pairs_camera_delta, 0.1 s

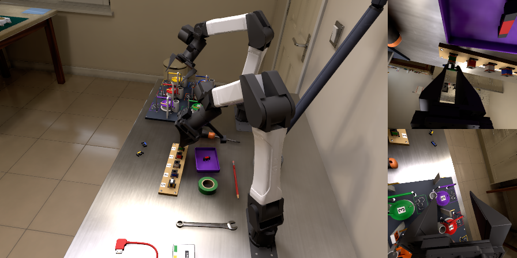R -79 -224 1194, -61 79 4, -78 -60 -20, 75. L -37 50 1035, -72 49 50, -13 61 -78, 24. Camera 1511, 6 -81 -58

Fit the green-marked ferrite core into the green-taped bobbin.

L: position x=+0 y=+2 z=+1 rotation rx=+0.2 ry=+0.0 rz=+0.4 grip=-3
